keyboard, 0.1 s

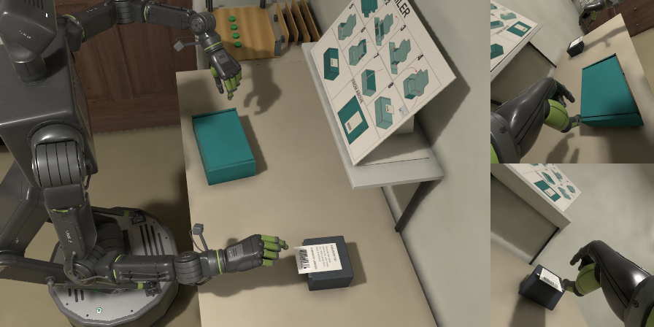R 105 1042 511, 84 53 13, 52 -84 12, 21, tips 15 22 124, 15 71 125, 7 44 74, -10 41 66, -21 40 59. L -38 1028 1050, 11 98 -15, -59 18 79, 17, tips 15 -24 124, 15 -69 125, 7 -43 75, -10 -40 66, -21 -39 60. Base. Camera 1184, 2 80 60, 100 -2 0

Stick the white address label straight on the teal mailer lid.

R> f1
